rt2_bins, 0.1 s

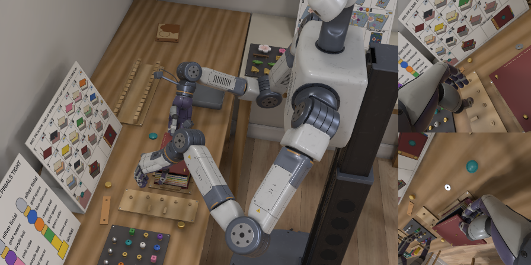R 484 -17 97, -7 97 -22, 17 -21 -96, 0, tips 16 43 122, 20 58 125, 4 56 124, -12 54 121, -27 56 109. L 498 201 95, 0 0 -100, -100 0 0, 31, tips 15 -24 125, 21 -70 126, 4 -70 126, -12 -70 122, -28 -72 110. Base. Camera 230 1342 1325, 9 -75 -66, -98 -17 6

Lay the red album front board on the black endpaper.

0 128 128 127 122 134 128 255 129 120 131 128 134 130 128 130 128 128 129 129 128 128 128 128 128 128 128 128 128 173 128 128 128 128 128 128 128 128 128 128 128 128 128 128 128 128 128 128
